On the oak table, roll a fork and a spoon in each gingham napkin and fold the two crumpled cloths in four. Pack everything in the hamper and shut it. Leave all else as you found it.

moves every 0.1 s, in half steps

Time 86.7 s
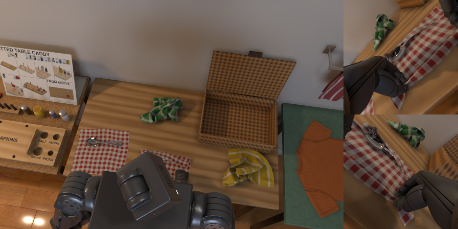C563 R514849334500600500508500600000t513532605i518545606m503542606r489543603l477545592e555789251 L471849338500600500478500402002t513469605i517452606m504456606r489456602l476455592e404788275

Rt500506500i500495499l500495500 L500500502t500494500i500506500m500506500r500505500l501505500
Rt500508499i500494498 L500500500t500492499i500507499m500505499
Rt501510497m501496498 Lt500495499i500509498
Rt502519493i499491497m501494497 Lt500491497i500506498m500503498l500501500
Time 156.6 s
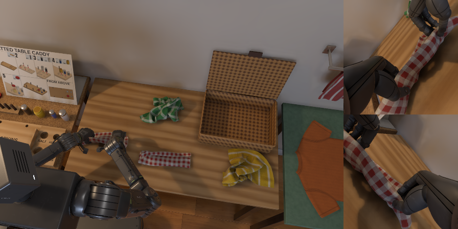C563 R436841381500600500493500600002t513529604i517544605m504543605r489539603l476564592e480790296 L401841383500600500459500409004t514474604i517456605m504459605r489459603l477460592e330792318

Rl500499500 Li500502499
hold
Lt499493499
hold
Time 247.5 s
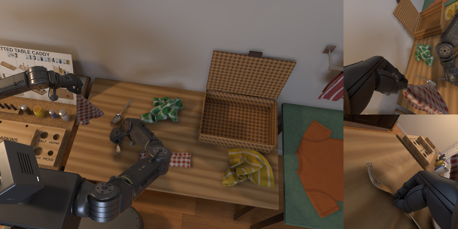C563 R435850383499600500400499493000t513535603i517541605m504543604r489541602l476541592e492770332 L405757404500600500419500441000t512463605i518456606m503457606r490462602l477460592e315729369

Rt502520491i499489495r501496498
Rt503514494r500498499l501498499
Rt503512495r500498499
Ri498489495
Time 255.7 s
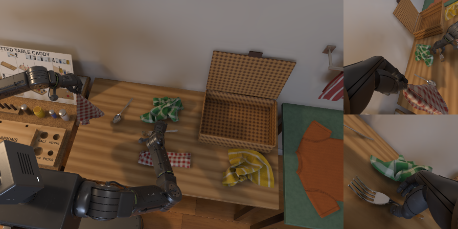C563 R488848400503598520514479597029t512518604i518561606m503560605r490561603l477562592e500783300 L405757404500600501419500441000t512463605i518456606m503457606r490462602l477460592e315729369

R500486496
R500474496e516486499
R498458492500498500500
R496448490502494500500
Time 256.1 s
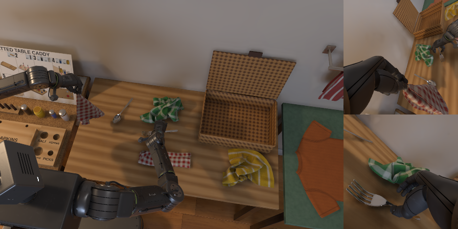C563 R488844400503598521514479597030t512518604i518561606m503560605r490561603l477562592e502781300 L405757404500600501419500441000t512463605i518456606m503457606r490462602l477460592e315729369

R493450484502486502500
R489458482504476502500
R489466480506468502500
R487470479506464502500
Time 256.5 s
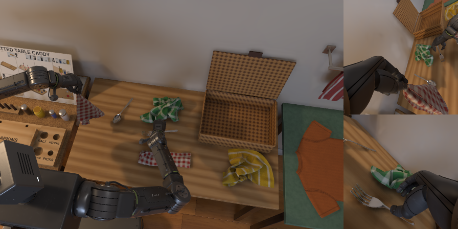C563 R486837397500597523501477597030t512518604i518561606m503560605r490561603l477562592e508776297 L405757404500600501419500441000t512463605i518456606m503457606r490462602l477460592e315729369

R487472479506462502500
R485472477506462504500
R485474477506462504500
R487472477506462504500
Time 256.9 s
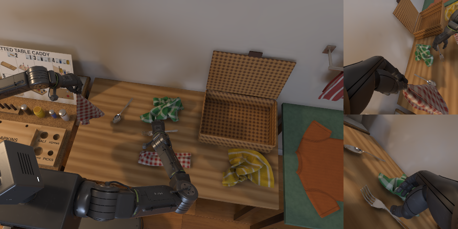C563 R484833394493596526481474595030t512518604i518561606m503560605r490561603l477562592e515768297 L405757404500600501419500441000t512463605i518456606m503457606r490462602l477460592e315729369

R487472477506462502500
R487472477506462502500
R485474477506462502500
R487474477506464502500
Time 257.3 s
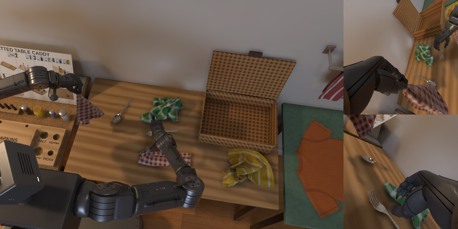C563 R481829391487595527462470587030t512518604i518561606m503561605r490561603l477562592e521757300 L405757404500600501419500441000t512463605i518456606m503457606r490462602l477460592e315729369

R489472476506464502500
R491472476504464502500
R493472478504466502500
R493476478504468502500
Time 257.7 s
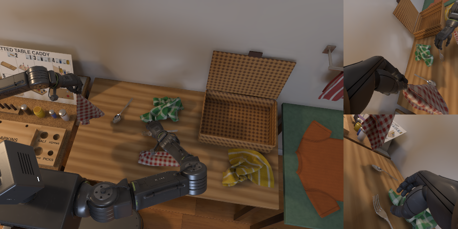C563 R479825388481594527446467578030t512518604i518561606m503561605r490561603l477562592e524743308 L405757404500600501419500441000t512463605i518456606m503457606r490462602l477460592e315729369

R493480482502472502500
R491484484502478500500
R494488490500486500500
R496494494
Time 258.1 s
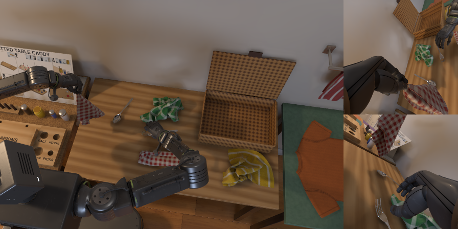C563 R478822386477594526438466571030t512518604i518561606m503561605r490561603l477562592e524736312 L405757404500600501419500441000t512463605i518456606m503457606r490462602l477460592e315729369

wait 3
R498498498
hold
hold
R496498498
hold
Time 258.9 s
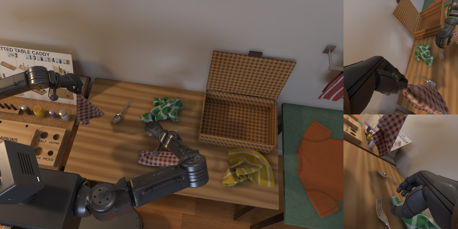C563 R478822386477594525438466570030t512518604i518561606m503561605r490561603l477562592e524735313 L405757404500600501419500441000t512463605i518456606m503457606r490462602l477460592e315729369

hold
hold
R498496496500504506500t500497500i500502500m500502500r500503500l500503500 L502498498502496500500
R496494494499510512500t500495500i500505500m500505500r500505500l500505500 L506498500502494498500
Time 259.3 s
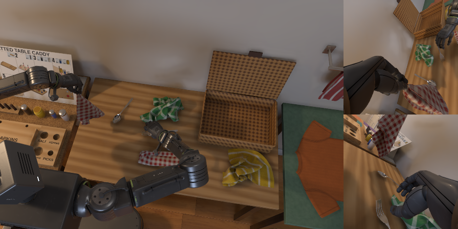C563 R478822386476594526439465571032t512517604i518562606m503561605r490562603l477564592e524736312 L405757404500600501420501440000t512463605i518456606m503457606r490462602l477460592e315729369

R496492490497516518500 L510498500504490496500
R493490486497522522500 L514500501506488496500
R493488486497524526500 L516500501508486496500
R491488484497526528500 L516500501508486496500
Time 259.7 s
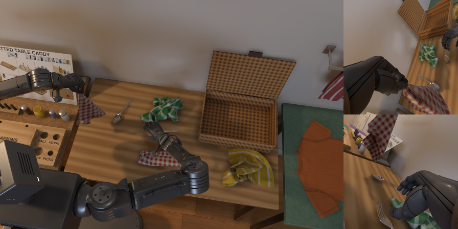C563 R477821384468591527452459578039t512514604i518565606m503565605r490565603l477567592e525738308 L408757405502600504424504435000t512463605i518456606m503457606r490462602l477460592e317729370

R493488486495526528500 L516500501508484496500
R491490486495526528500 L516500501508484496500
R491490486495526528500 L516500501508484496500
R491490486497526528500 L516500501508486494500
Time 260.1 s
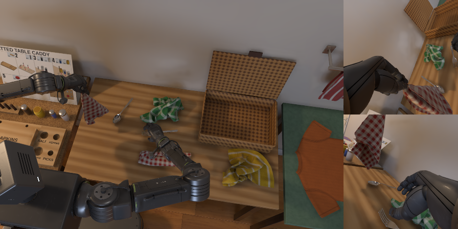C563 R475819382458585530470456585039t512514604i518566606m503565605r490565603l477567592e526741302 L411757406504600508430509429000t512463605i518456606m503457606r490462602l477460592e319730371

R491488484497526528500 L516500501508486494500
R491488484497526528500 L516500501508486494500
R489488484495526528500 L516500501508484496500e516494507
R491490484495526528500 L516500503508484496500e516490507
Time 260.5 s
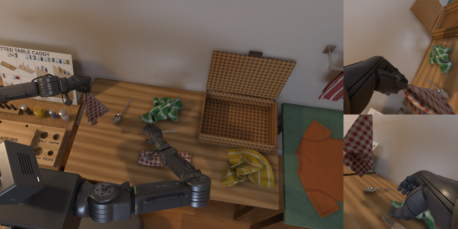C563 R474817380450579535490454588039t512514604i518566606m503565605r490565603l477567592e526744298 L414758406506599512436513424000t512463605i518456606m503457606r490462602l477460592e322730372

R491490484495526528500 L518498503508484496500e522484509
R491490484497526528500 L518498501506486496500e522484509
R489490484497526528500e500506492 L516498501506486496500e520484507
R489490486497526528500 L516500501508486496500e518482507
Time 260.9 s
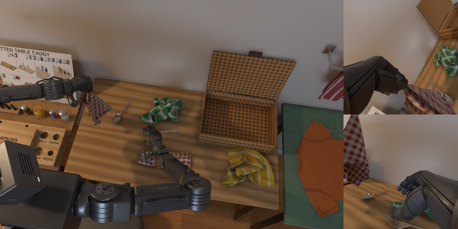C563 R473815378443571541510456589039t512514604i518566606m503565605r490565603l477567592e526745295 L417758407507598516443517420000t512463605i518456606m503457606r490462602l477460592e325728373

R489490484495526528500 L516498501508484494500e520482507
R489490484495526528500 L516500501508484494500e522488507
R489490484495526528500 L516500501508484494500e524484509
R489490484497526528500 L516500501508486496500e526488509
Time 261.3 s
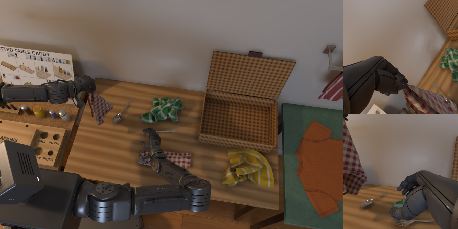C563 R471814376439563548530462587039t512514604i518566606m503565605r490565603l477567592e526745294 L420758408509597521451522416000t512463605i518456606m503457606r490462602l477460592e328725374

R489490484497526528500 L516500501508486496500e528486507
R489490484495526528500 L516500503508486496500e530486507
R489488484495524528500 L516498503508484496500e530484507
R489490484495524528500 L516500501506484496500e532484507
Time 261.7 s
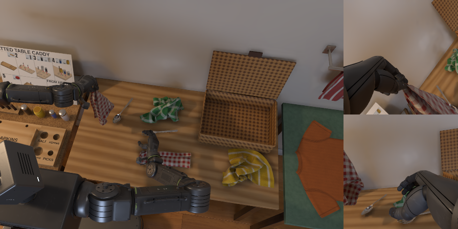C563 R470812374437554556547470583039t512514604i518566606m503565605r490565603l477567592e526747293 L423758409509596526458527413000t512463605i518456606m503457606r490462602l477460592e332723375

R487490485497526528500 L516500501506484496500e528480505
R487490485497526528500 L516500501508486496500e530480505
R487490485495526528500 L516500501508486496500e532484505
R487488485495526528500 L516498501508486494500e534484504
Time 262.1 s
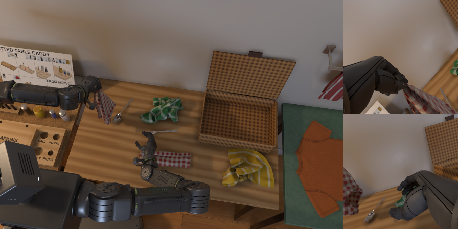C563 R468810373438546564563480575039t512514604i518566606m503565605r490565603l477567592e525749293 L426758409509595530466531411000t512463605i518456606m503457606r490462602l477460592e337720376

R487490485495526528500 L516500501508484494500e532482503
R487490485497526528500 L516500501508486494500e534484502
R489490486497524528500 L514500501508486496500e536488502
R489490486497522526500 L514498501506488498500e532484501
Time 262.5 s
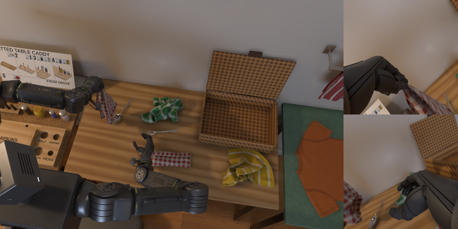C563 R467809371441537571575492566039t512514604i518566606m503565605r490565603l477567592e525751293 L429758410509594534474535410000t512463605i518456606m503457606r490462602l477460592e342717376

R489492488497518520500 L510500502504490498500e528486501
R492494490497514516500 L508498500504492498500e524484499
R494494494 L504496500e516486499
L502500498502496498500
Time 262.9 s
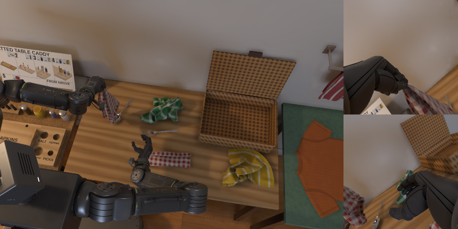C563 R466808370443534575580500560039t512514604i518566606m503565605r490565603l477567592e524752293 L431758410508593536478537410000t512463605i518456606m503457606r490462602l477460592e346715376

R496498498500502502500
R498498498 L498498498
hold
hold
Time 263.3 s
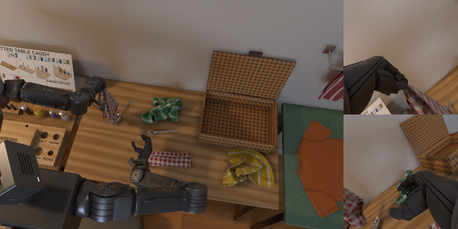C563 R466808370443533575580501560039t512514604i518566606m503565605r490565603l477567592e524752293 L431758411508593536479537410000t512463605i518456606m503457606r490462602l477460592e347714376

hold
hold
L494498496
hold
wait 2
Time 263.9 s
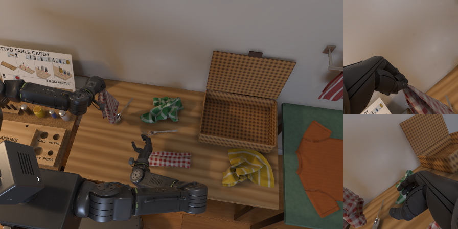C563 R466808370443533575580501560039t512514604i518566606m503565605r490565603l477567592e524752293 L431758410509593536479537410000t512463605i518456606m503457606r490462602l477460592e346714376

hold
hold
hold
hold
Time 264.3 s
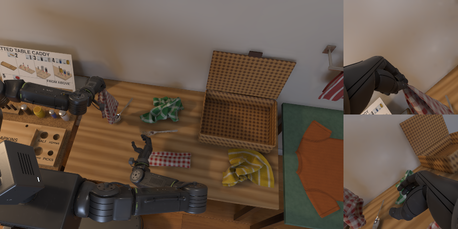C563 R466808370443533575580501560039t512514604i518566606m503565605r490565603l477567592e524752293 L431758410508593536479537410000t512463605i518456606m503457606r490462602l477460592e346714376

hold
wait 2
R482498503500506500500t500504500i500496500m500496500r500497500l500497500
R466498510500510500500t501506500m500498500l500496500
R445498516500518500500t500502500i500497500m500498500l500498500
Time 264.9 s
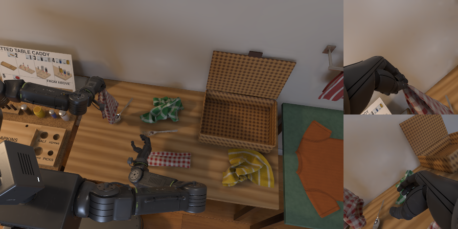C563 R464808370445533577581501558034t513516604i518563606m503563605r490564603l477565592e523754295 L431758410508593536479537410000t512463605i518456606m503457606r490462602l477460592e346714376

R431498523500522498500t500505499i500496499m500498499l500499500e452578538
R421498526500526498500t500499500i500499500m500498500e437596533
R417498528500526500500m500499500l500499500e423610517
R417498528502528500500e403624490
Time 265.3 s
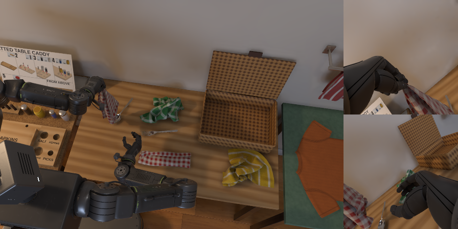C563 R453807375455533583588500547030t513518604i518561606m503561605r490563603l477564592e515767300 L430758410508593536479537410000t512463605i518456606m503457606r490462602l477460592e346714376

R419500530502528500500e387630469
R426500535500522500500e380616465
R432500541500516500500e387594475
R442498545500510500500e401568490
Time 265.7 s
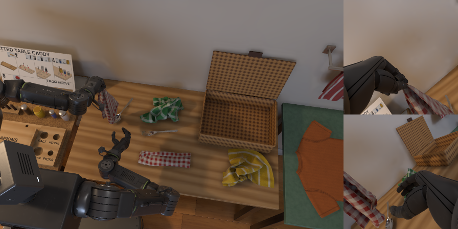C563 R441807381466533588593500536032t513517604i518561606m503562605r490563603l477564592e497786296 L430758410509593536479537410000t512463605i518456606m503457606r490462602l477460592e346714376

R450498546e416550500
R460498542e434534505
R467498533e448524506
R479498519
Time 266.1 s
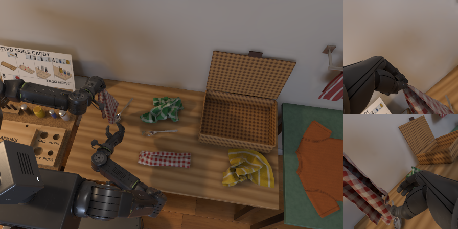C563 R435807388468533589594500534032t513517604i518561606m503562605r490563603l477564592e485793296 L430758410509593536479537410000t512463605i518456606m503457606r490462602l477460592e346714376

R488498509
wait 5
R500500498
hold
hold
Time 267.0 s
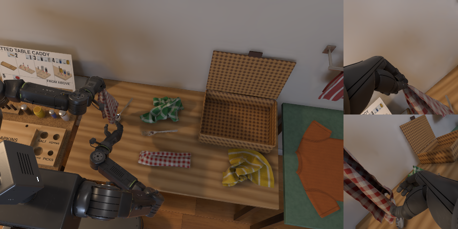C563 R433807389468533589594500534032t513517604i518561606m503562605r490563603l477564592e483794297 L430758410509593536479537410000t512463605i518456606m503457606r490462602l477460592e346714376

R502498504
R502498510e492504498
R503496516e488506497
R503496520e484508497
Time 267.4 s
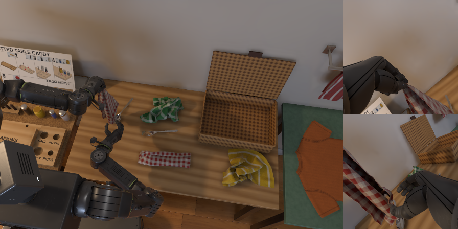C563 R434807391468533589594500534032t513517604i518561606m503562605r490563603l477564592e482794296 L430758410509593536479537410000t512463605i518456606m503457606r490462602l477460592e346714376

R505494524e484508501
R505494526e484506503
R507496526e484506503
R507496524e484506505
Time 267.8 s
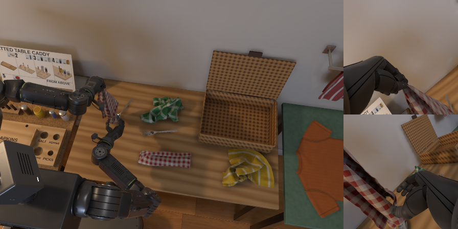C563 R435807395468533589594500534032t513517604i518561606m503562605r490563603l477564592e480795296 L430758410509593536479537410000t512463605i518456606m503457606r490462602l477460592e346714376

R507498524e488504507
R505500522
R505500518
R503500514
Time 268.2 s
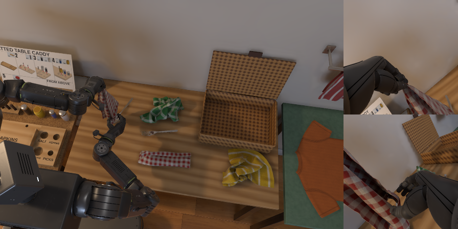C563 R436807399468533589594500534032t513517604i518561606m503562605r490563603l477564592e478796298 L430758410509593536479537410000t512463605i518456606m503457606r490462602l477460592e346714376

R502498508
hold
hold
hold
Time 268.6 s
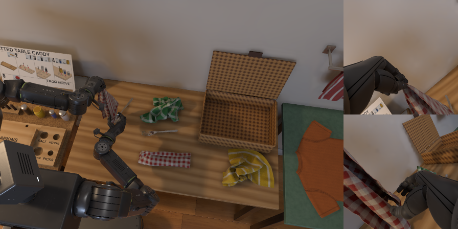C563 R436807400468533589594500534032t513517604i518561606m503562605r490563603l477564592e478796298 L430758410509593536479537410000t512463605i518456606m503457606r490462602l477460592e346714376

hold
R498498498t500501500i500497500m500498500r500497500l500498500
R496500496t500504500i500494500m500495500r500494500l500495500
Ri500494500
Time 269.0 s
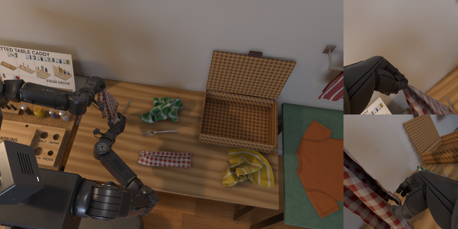C563 R436807400468533589594500534026t513519604i518557606m503559605r490559603l477560592e478796298 L430758410509593536479537410000t512463605i518456606m503457606r490462602l477460592e346714376

R494500496t500504500i500493500m500495500r500494500l500495500
R494498496t500504500i500493500m500495500r500494500l500495500
R494498496t500504500i500493500m500495500r500494500l500495500
R494498496t500504500i500493499m500495500r500494499l500495500
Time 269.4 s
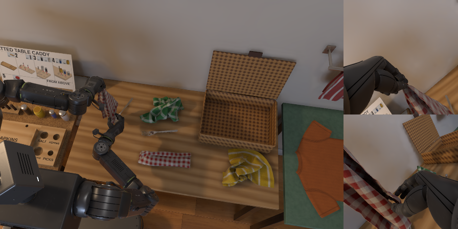C563 R435807400468533589594500534015t513523604i518549606m503553605r490552603l477555592e477796298 L430758410509593536479537410000t512463605i518456606m503457606r490462602l477460592e346714376

R494500496t500504500i500493499m500495500r500494499l500495500
Rt500504500i500494500m500495500r500494500l500495500
R494500496t500504500i500495500m500495500l500495500
Rt500504500i500495499m500495500r500495500l500495500
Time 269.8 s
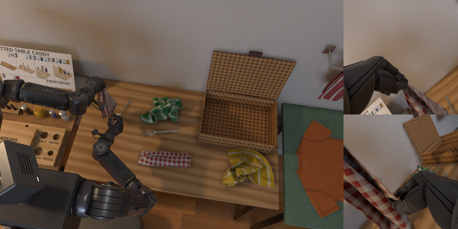C563 R434807400468533589594500534004t513528604i518543606m503547605r490546602l477549592e477796298 L430758410509593536479537410000t512463605i518456606m503457606r490462602l477460592e346714376

R494498496t500505500i500494498m500494500r500494500l500495500
Rt500505500m500494500l500495500
Rt500505500m500494500r500495500l500495500
Rt500506499m500495499l500495500
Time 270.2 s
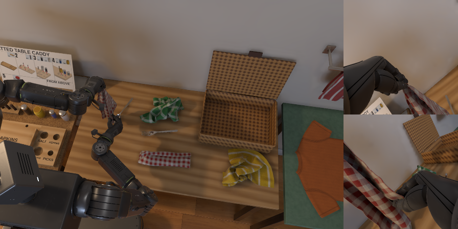C563 R434807399468533589594500534000t513531605i519541605m503540606r490539603l476543592e476796298 L430758410509593536479537410000t512463605i518456606m503457606r490462602l477460592e346714376

Rt500507499
Rt500508499
Rt500509497i498494498m501497499
Rt502520492i497488495m501494497
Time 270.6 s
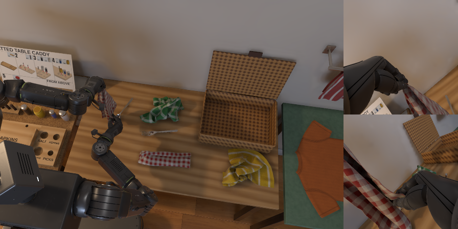C563 R434807399468533589594500534000t513532605i518541605m503539606r490538602l477540592e476796298 L430758410509593536479537410000t512463605i518456606m503457606r490462602l477460592e346714376

Rt504530485i497482491m502491495
Rt504532483i496482491m501491495
Ri495485492
Ri496484491
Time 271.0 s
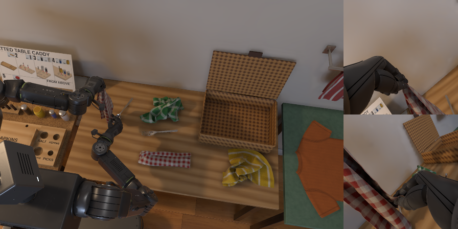C563 R434807399468533589594500534000t512535604i519540605m504539606r490538602l477540592e476796298 L430758410509593536479537410000t512463605i518456606m503457606r490462602l477460592e346714376

hold
Rt504528485
Ri496483491
hold
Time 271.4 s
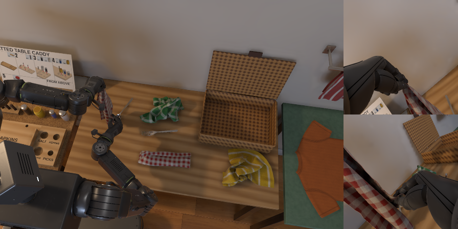C563 R434807399468533589594500534000t513536604i519540605m504539606r490538602l477540592e476796298 L430758410509593536479537410000t512463605i518456606m503457606r490462602l477460592e346714376

hold
hold
hold
hold
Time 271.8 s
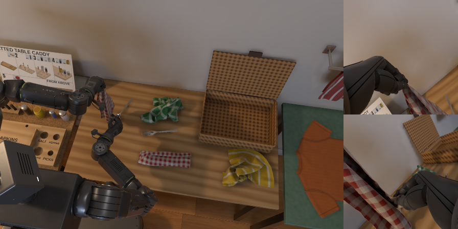C563 R434807399468533589594500534000t513536604i519540605m504540606r490538602l477540592e476796298 L430758410509593536479537410000t512463605i518456606m503457606r490462602l477460592e346714376

hold
hold
hold
hold
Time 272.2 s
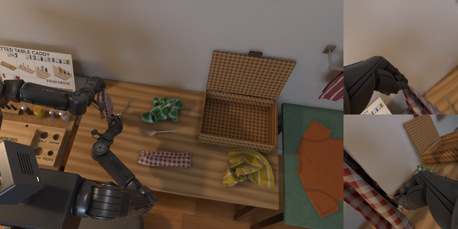C563 R434807399468533589594500534000t513536604i519540605m504540607r490538602l477540592e476796298 L430758410509593536479537410000t512463605i518456606m503457606r490462602l477460592e346714376

hold
hold
hold
hold
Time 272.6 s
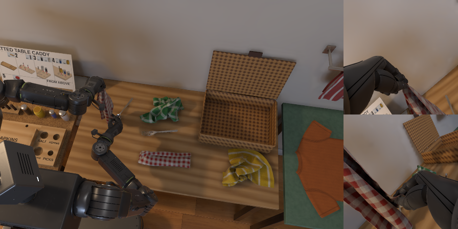C563 R434807399468533589594500534000t512536604i519540605m504540607r490538602l477540592e476796298 L430758410509593536479537410000t512463605i518456606m503457606r490462602l477460592e346714376

hold
hold
hold
hold
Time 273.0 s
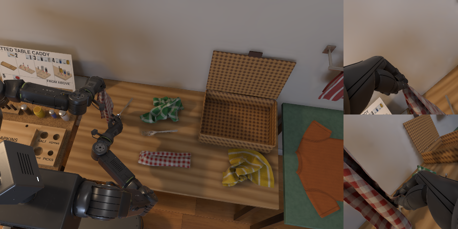C563 R434807399468533589594500534000t512536604i519541605m504540607r490538602l477540592e476796298 L430758410509593536479537410000t512463605i518456606m503457606r490462602l477460592e346714376

hold
hold
hold
hold
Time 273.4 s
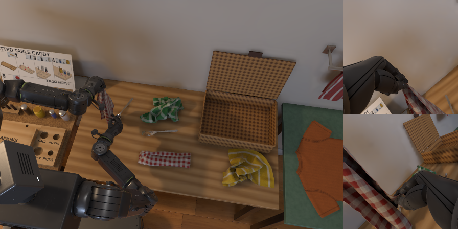C563 R434807399468533589594500534000t512536604i519541605m504540607r490538602l477540592e476796298 L430758410509593536479537410000t512463605i518456606m503457606r490462602l477460592e346714376

hold
hold
hold
hold
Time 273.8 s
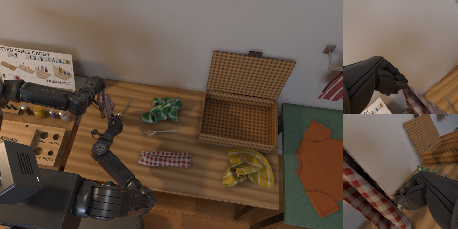C563 R434807399468533589594500534000t512536604i519541605m504540607r490538602l477540592e476796298 L430758410509593536479537410000t512463605i518456606m503457606r490462602l477460592e346714376

hold
hold
hold
Rm500489493
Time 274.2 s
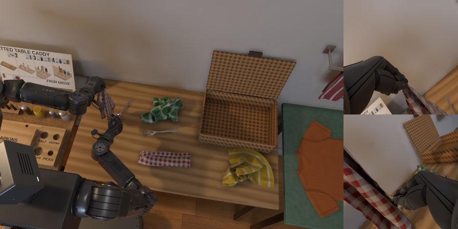C563 R434807399468533589594500534000t512536604i519541605m504540607r490538602l477540592e476796298 L430758410509593536479537410000t512463605i518456606m503457606r490462602l477460592e346714376

hold
hold
hold
hold
